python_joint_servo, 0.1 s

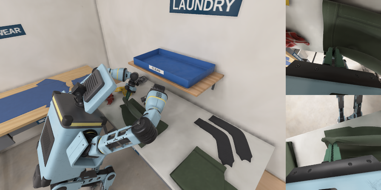R joints 162 40 -116 87 -44 110 -136, 467 -261 179, -44 1 -90, 0 100 1, 3. L joints 149 14 -118 66 141 -103 45, 527 114 103, -49 0 -87, 0 -100 0, 9. Torso joints 275. Base. Camera 73 -795 860, 46 66 -59, 80 -60 -6
right.servo_j([2.834, 0.699, -2.025, 1.523, -0.765, 1.924, -2.368])
right.gripper.move(0.003)
left.servo_j([2.609, 0.249, -2.053, 1.159, 2.458, -1.796, 0.780])
left.gripper.move(0.009)
torso.move(0.275)
base.move(0.000, 0.000, 0.000)

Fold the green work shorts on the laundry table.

right.servo_j([2.872, 0.692, -1.988, 1.490, -0.841, 1.889, -2.390])
right.gripper.move(0.005)
left.servo_j([2.653, 0.269, -2.042, 1.201, 2.399, -1.727, 0.789])
left.gripper.move(0.005)
